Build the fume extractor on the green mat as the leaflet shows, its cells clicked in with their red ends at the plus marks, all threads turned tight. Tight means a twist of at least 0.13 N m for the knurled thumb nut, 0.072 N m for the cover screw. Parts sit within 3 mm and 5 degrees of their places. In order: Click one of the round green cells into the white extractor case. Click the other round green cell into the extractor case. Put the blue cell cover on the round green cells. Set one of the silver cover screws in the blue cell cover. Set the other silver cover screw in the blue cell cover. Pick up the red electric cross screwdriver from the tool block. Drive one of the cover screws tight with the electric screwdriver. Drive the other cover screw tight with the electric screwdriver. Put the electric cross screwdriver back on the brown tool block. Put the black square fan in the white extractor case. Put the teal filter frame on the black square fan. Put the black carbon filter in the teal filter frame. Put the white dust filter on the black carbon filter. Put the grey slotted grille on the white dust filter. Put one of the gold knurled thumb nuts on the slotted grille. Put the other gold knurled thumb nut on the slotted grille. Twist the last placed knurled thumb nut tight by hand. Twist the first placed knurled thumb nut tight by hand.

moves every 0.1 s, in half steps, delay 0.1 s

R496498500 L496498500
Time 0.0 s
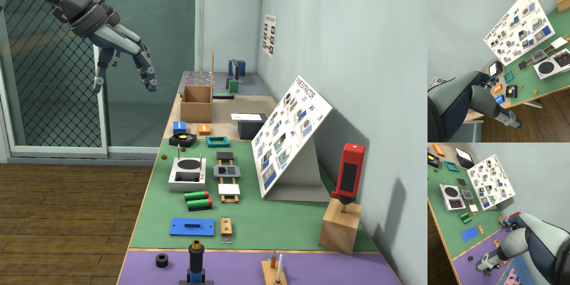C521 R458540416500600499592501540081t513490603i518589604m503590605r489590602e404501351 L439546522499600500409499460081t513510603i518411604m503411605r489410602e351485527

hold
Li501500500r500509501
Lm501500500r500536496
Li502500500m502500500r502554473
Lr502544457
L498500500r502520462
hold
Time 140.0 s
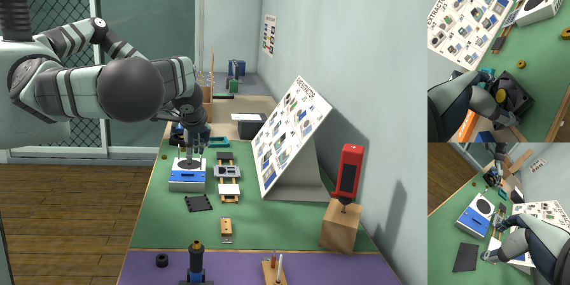C521 R490593459499600500526500596057t513505605i520574606m506574605r492534555e472530369 L475622563500600500405500531080t513507604i520414605m505416605r491466555e397527575

Lt501473501i499513502m500509500
Lt501473501i499514502m500512500r500500497
L498486496
L499458490r500500498
L503436471500496500500t501474500r500500498
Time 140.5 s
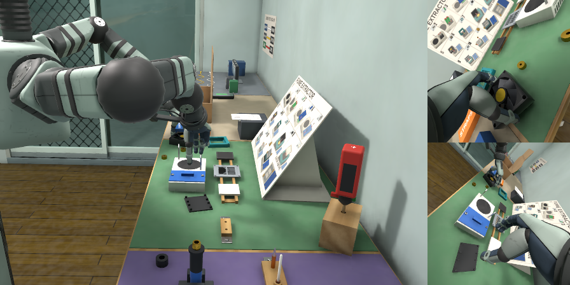C521 R490593459499600500526500596057t513505605i520574606m506574605r492534555e472530369 L475618562500600500405500531076t513504604i520415605m506416605r491466552e396525574

R498498498 L505430441500492500500e498458486
L508438414500488500500r500500498
L513450402500486500500
L514462396500486500500r500499498
L514470394500486500500
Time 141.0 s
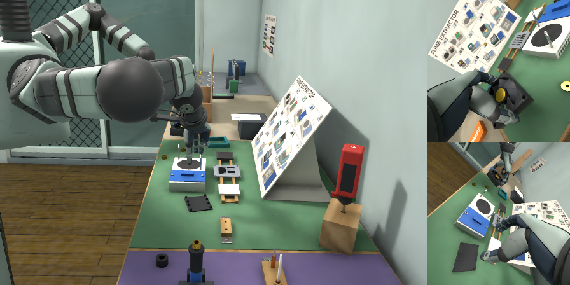C521 R490593459499600500526500596057t513505605i520574606m506574605r492534555e472530369 L478604541500600500402500521076t513503604i520415605m506416605r491466549e400514568

L514476394500484500500
L513480392500484500500r500499499e559480439
L513486390500484500500e562486430
L513490390500484500500
L512494400500486500500r500499499
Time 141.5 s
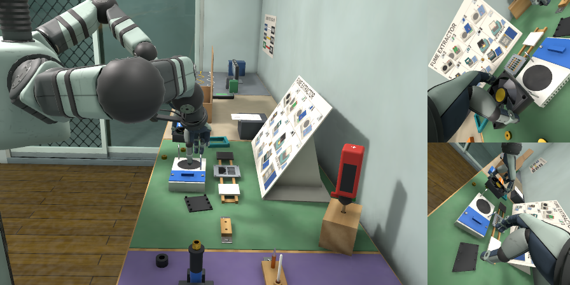C521 R490593459499600500526500596057t513505605i520574606m506574605r492534555e472530369 L483599512500600500400500506076t513503604i520415605m506416605r491465548e415508550

L510498416500488500500
L505502443500492500500
L501500474500496498500
hold
hold
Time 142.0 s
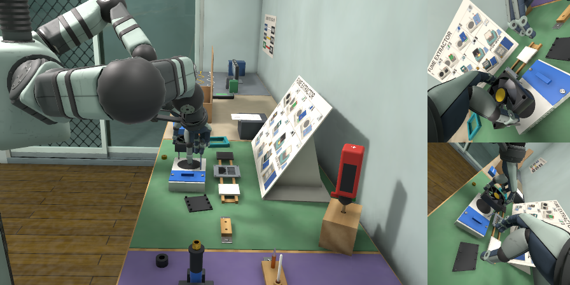C521 R490593458499600500526500596057t513505605i520574606m506574605r492534555e472530369 L485599499501600500400501500076t513503604i520415605m506416605r491464547e422507539

hold
L498502502500498500500
L498504502500496500500
L496508502
L496508502
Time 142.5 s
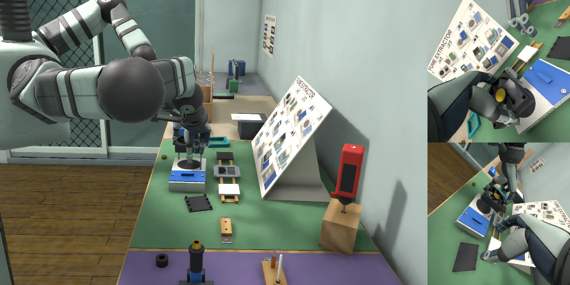C521 R490593458499600500526500596057t513505605i520574606m506574605r492534555e472530369 L485600500501600500400501498076t513503604i520415605m506416605r491464547e422508539

L496508500
L498506500
L498504500
hold
hold
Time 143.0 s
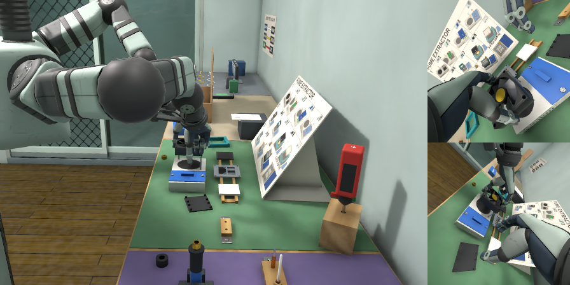C521 R490593459499600500526500596057t513505605i520574605m506574605r492534555e472530369 L485602499501600500400501498076t513503604i520415605m506416605r491464547e423509538

hold
L496514500
L496532500
L498540500
L498538500
L496534500
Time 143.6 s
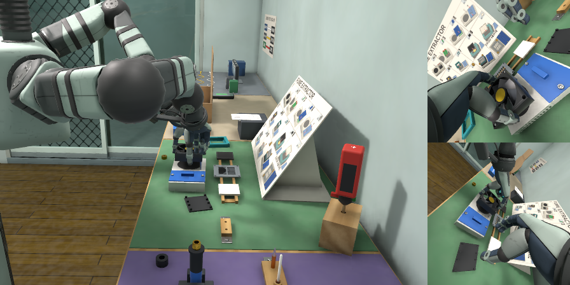C521 R490593459499600500526500596057t513505605i520574606m506574605r492534555e472530369 L485609499501600500400501498076t513503604i520415605m506416605r491464547e426514538

L496528500
L498514500
hold
hold
hold
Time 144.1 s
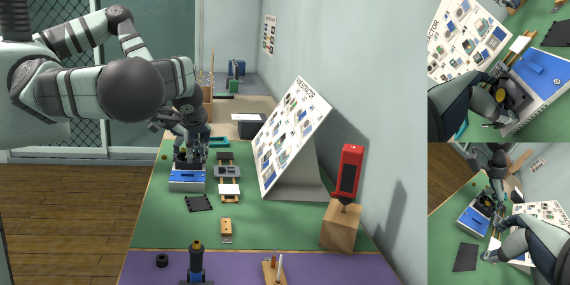C521 R490593459499600500526500596057t513505605i520574606m506574605r492534555e472530369 L484614499501600500400501498076t513503604i520414604m506415605r491464547e427517538

hold
L496500500t501487501i500507501m500506500
Lt499500500i500501500m500501500
Lt500501500i500499500m500499500
Lt500501500
Lm500499500
Lt500501500i500500501
Lt500504499i500497499m500497500
Lt500507498r500501504
Lt500505499r500502505
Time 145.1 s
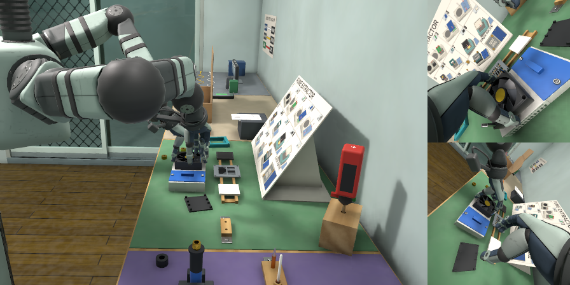C521 R490593459499600500526500596057t513505605i520574606m506574605r492534555e472530369 L484614499501600500400501498081t512509603i520410604m506411605r491464548e427517538

Lt500502500i500500501r500502506
Lr500501504
Lr500500503
Lr500500502
Li500501501
L498484502e497498506
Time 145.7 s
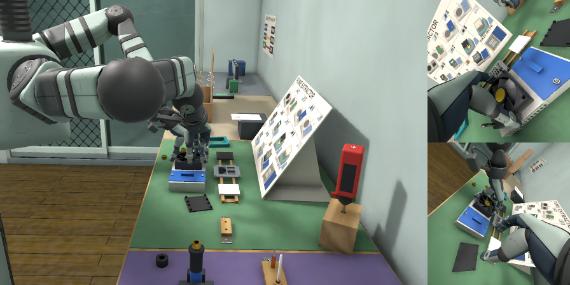C521 R490593459499600500526500596057t513505605i520574606m506574605r492534555e472530369 L484614499501600500400501498081t512511603i520410604m506411605r491466555e427517538

L498460502i500502501
L502442518
L511442543500498500500i500499500
L522454570500494500500
L529470591498494500500
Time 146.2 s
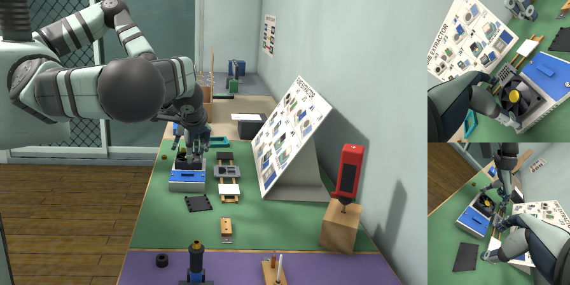C521 R490593458499600500526500596057t513505605i520574606m506574605r492534555e472530369 L487603505501600500400501497081t512511603i520412605m506411605r491466555e421510543

L532486601498494500500
L532496603500494500500
L532506601500494500500
L532510599500494500500
L532518599500494500500e499540528
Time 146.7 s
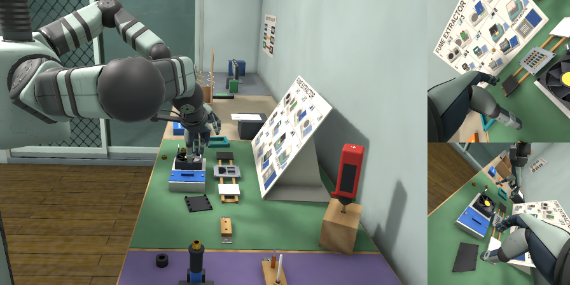C521 R490593459499600500526500596057t513505605i520574606m506574605r492534555e472530369 L495601532500600499400500492081t512511603i520412605m506411605r491466555e417514553

L532524599500494500500
L532534597500494500500
L531540593500494498500
L525542580500494498500
L519540562
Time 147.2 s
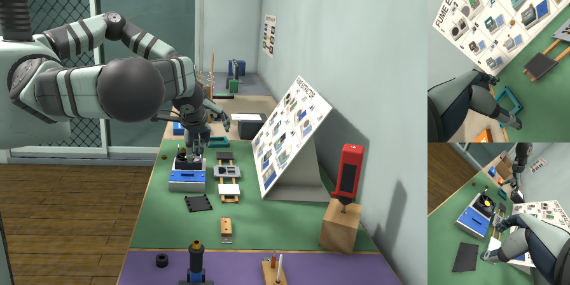C521 R490593459499600500526500596057t513505605i520574606m506574605r492534555e472530369 L504610557500600499401499486081t512511603i520412605m506411605r491466555e419526557

L510528537502498500500
L502514518
hold
hold
hold
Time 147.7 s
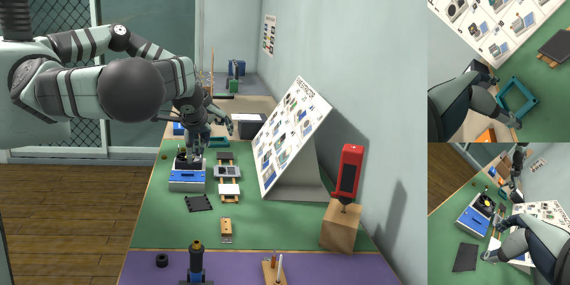C521 R490593458499600500526500596057t513505605i520574606m506574605r492534555e472530369 L506616564499600500401499485081t512511603i520412605m506411605r491466555e421531557

L498514498
L498528498
L498534498
L496530500
L496518500
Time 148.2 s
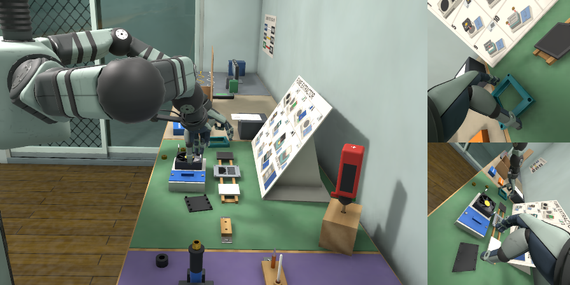C521 R490593459499600500526500596057t513505605i520574606m506574605r492534555e472530369 L507622564499600500401499485081t512511603i520412605m506411605r491466555e422535556

hold
hold
hold
Lt500496501i500504501m500504500
Lt500495502i500505501m500505500
Li500504500m500505500
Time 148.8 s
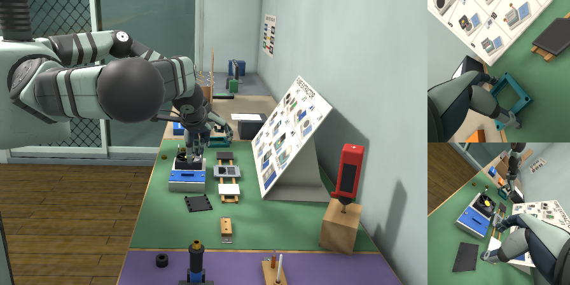C521 R490593459499600500526500596057t513505605i520574605m506574605r492534555e472530369 L506623563500600500401500485081t512509604i520416606m506414605r491466555e422536556

Li500497499m500505500
Lt501500500m500505500
Lm500505500
Lt500496501i500501500m500503500
Lt499489503i500503501m500505500r500500499
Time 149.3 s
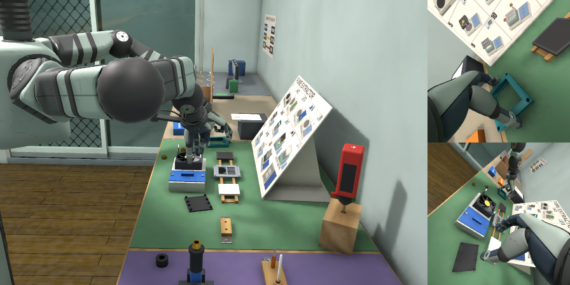C521 R490593459499600500526500596057t513505605i520574606m506574605r492534555e472530369 L506623564500600500401500485081t513510603i520416606m506419605r491466555e422536556

Lt499483504i500505501m500507500r500500497
Lt500482504i500505501m500508500
L496484496
L493458489t500484503r500500498
L486438467t500485503m499510500r500500498
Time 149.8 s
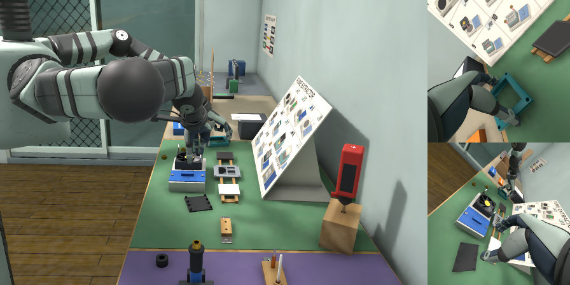C521 R490593459499600500526500596057t513505605i520574606m506574605r492534555e472530369 L506619562499600500401499485077t512507604i520417606m506418605r492466552e421533556

L474434437500504500500i500506501r500500498
L465444411498506500500e484446498
L462456400498506500500m500510500r500499498e487454493
L462468396500508500500e496460484
L461472394500508500500e503464475
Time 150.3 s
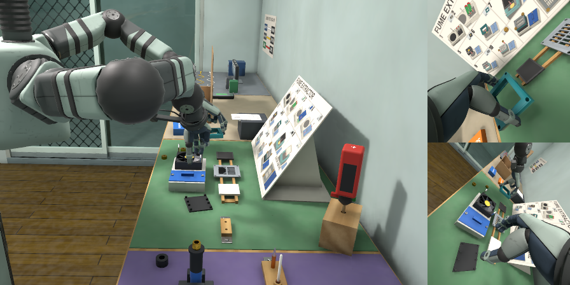C521 R490592459499600500526500596057t513505605i520574606m506574605r492534555e472530369 L499606540500600500401500489077t512507604i520417606m506418605r491465549e417518555

L461478392500508500500i500505501r500499498e507470471
L461480394500506500500
L461482392500508500500
L459486392500508502500
L462492402500506502500
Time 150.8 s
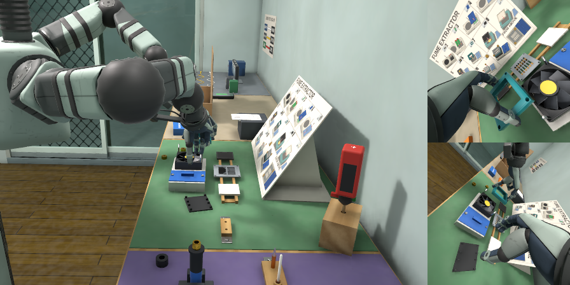C521 R490593459499600500526500596057t513505605i520574606m506574605r492534555e472530369 L489601512500600500400500496077t512507604i520417606m506418605r491464547e420510545

L470494419500506500500
L480496446
L489498475
hold
hold
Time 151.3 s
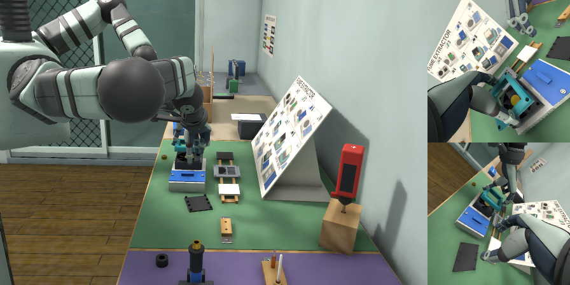C521 R490593459499600500526500596057t513505605i520574605m506574605r492534555e472530369 L485600499500600500400500499077t512507604i520417606m506418605r491464547e422508538

hold
L498498500502500502500
L498500500
L500500500504500502500
L500502500504500502500
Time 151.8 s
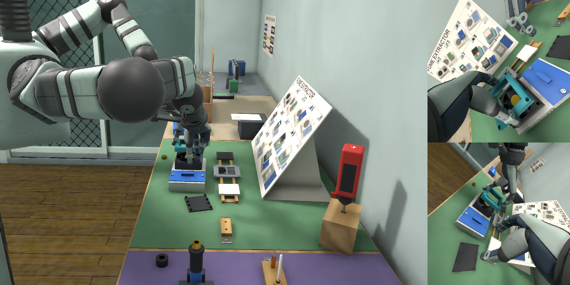C521 R490593458499600500526500596057t513505605i520574605m506574605r492534555e472530369 L485600499499600502400499499077t512507604i520417606m506418605r491464547e423508537

L498504500504500502500
L496508500
L498510502
L498510502
Lt499486503
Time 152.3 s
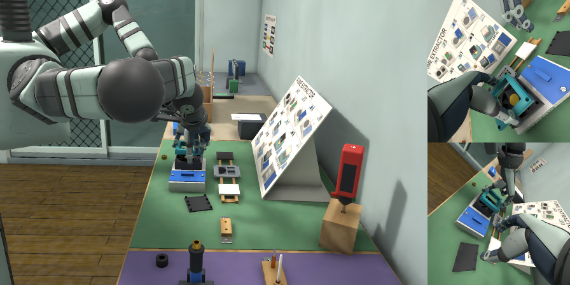C521 R490593459499600500526500596057t513505605i520574605m506574605r492534555e472530369 L485603499498600503400498499077t512507604i520417606m506418605r491464547e424509536

hold
hold
hold
L498512500
L498524500502500500500
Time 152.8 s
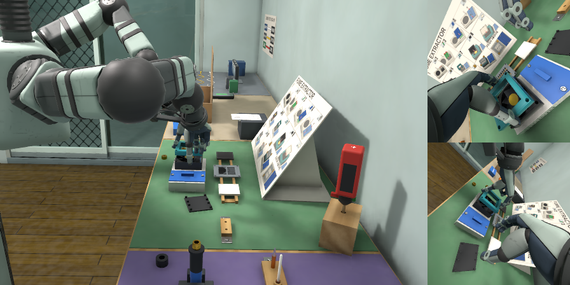C521 R490593458499600500526500596057t513505605i520574605m506574605r492534555e472530369 L485604499498600503400498499077t512508604i520418606m506418605r491464547e425510536

L498526498
L498518498
L496510500
hold
hold
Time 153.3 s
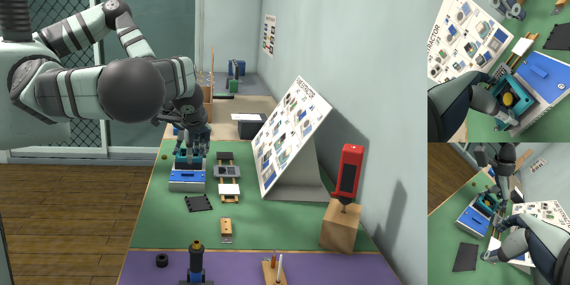C521 R490593458499600500526500596057t513505605i520574606m506574605r492534555e472530369 L485608499498600504400498499077t512508604i520417606m506418605r491464547e426512535

hold
Lt500490502i500504500m500507500
Lt500497501i500501500m500503500
Lt500501500i500499500m500499500
hold
Li500499500m500499500
Li500499500m500499500
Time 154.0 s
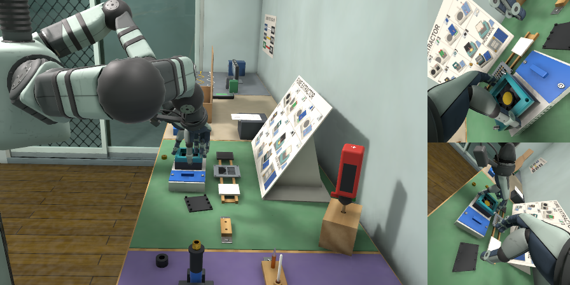C521 R490593459499600500526500596057t513505605i520574606m506574605r492534555e472530369 L485608499498600504400498499081t512509604i520416606m506417605r491464547e426512535

Li500498499m500497500
hold
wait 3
Lt500499500i500498499
Li500497499
hold
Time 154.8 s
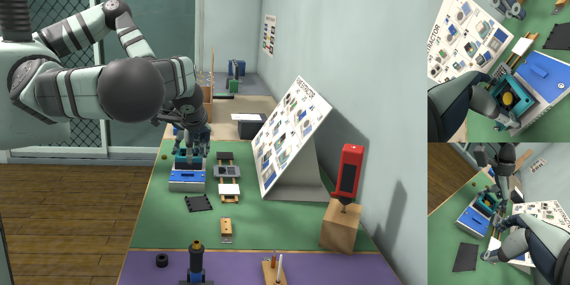C521 R490593459499600500526500596057t513505605i520574606m506574605r492534555e472530369 L485608499498600504400498499081t512510603i520415606m506414605r491464547e426512535

Lt500499499i500497499
hold
hold
Lt500499499i500499500
Lt500500501
hold
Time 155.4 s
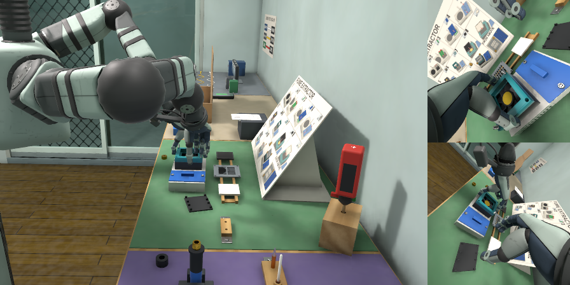C521 R490593459499600500526500596057t513505605i520574606m506574605r492534555e472530369 L485608499498600504400498499081t512508602i520413605m506414605r491464547e427512535

Lr500500501
Lt500501500i500499499m500496500r500501504
Lt501501500
Lr500501504
Lt501501500i500498500r500501504
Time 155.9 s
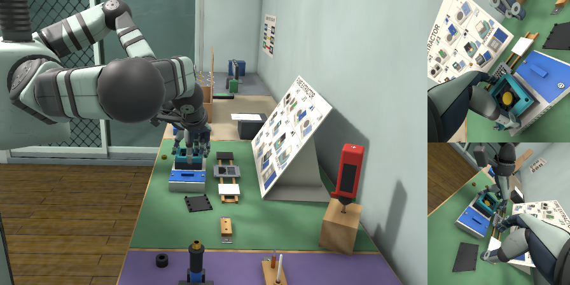C521 R490593459499600500526500596057t513505605i520574606m506574605r492534555e472530369 L485608499498600504400498499081t512510603i520413604m506410605r492465551e427512535

Lm499500500
Lr500500503
Lr500500502
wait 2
L498494500
L498476500e495494507
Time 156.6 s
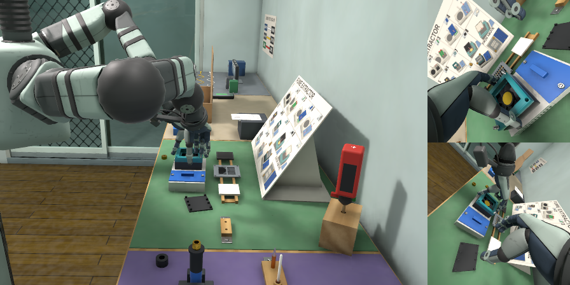C521 R490593459499600500526500596057t513505605i520574605m506574605r492534555e472530369 L485608499498600504400498499081t513511603i520411604m505410605r492466555e426512535

L498460500
L496468500
hold
hold
hold
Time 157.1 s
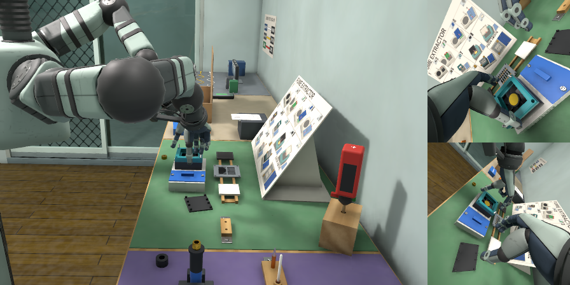C521 R490593458499600500526500596057t513505605i520574606m506574605r492534555e472530369 L485603499498600504400498499081t513511603i520411604m505410605r492466555e425509536

hold
L516498520498500500500t500498500i500502500m500502500
L535498540t500495501i500505501m500505500
L551502558498498498500i500505501m500505500
L560506567496498496500t500494501i500505500m500505500
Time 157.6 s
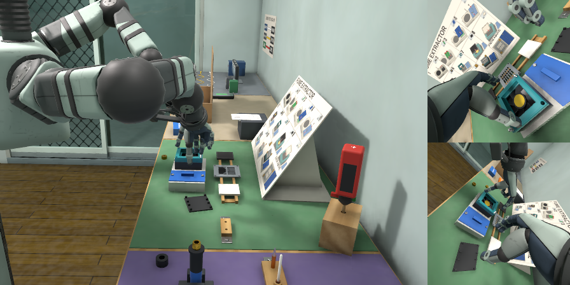C521 R490593458499600500526500596057t513505605i520574606m506574605r492534555e472530369 L491603504498600503400498499081t513507604i520415605m505414605r492466555e424512539

L562512569t500497501i500501500m500501500
L562520567496500498500t500493501i500502500m500503500r500500499
L560530563t500499500m500502500r500501500
L554538562498498498500t500498500r500501500
L542538549t500494501i500505501m500504501r500500499
